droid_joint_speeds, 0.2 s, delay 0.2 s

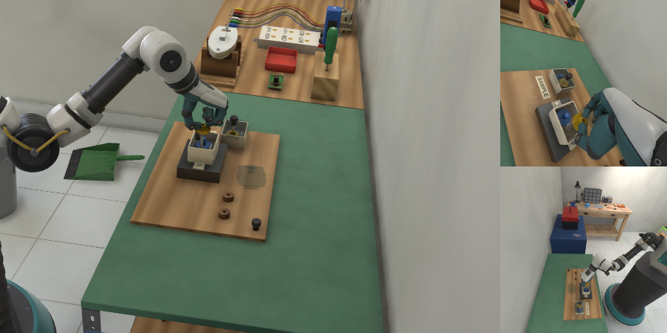R joints 39 11 97 11 -94 1, 591 -293 112, 0 0 -100, 100 1 0, 2, tips 17 34 106, 19 58 108, 6 45 65, -10 41 58, -21 41 52. Torso joints 294. Base. Camera 52 -1354 791, 45 71 -54, 87 -48 9

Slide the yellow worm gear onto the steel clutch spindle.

[-0.10, 0.00, 0.04, -0.02, 0.16, -0.01, 1.00, 0.000, 0.000, 0.000, 0.000, 0.000, 0.000, 0.000, 0.000, 0.000, 0.000, 0.000, 0.000, 0.000, 0.000, 0.000, 0.000, 0.000, 0.000, 0.00]
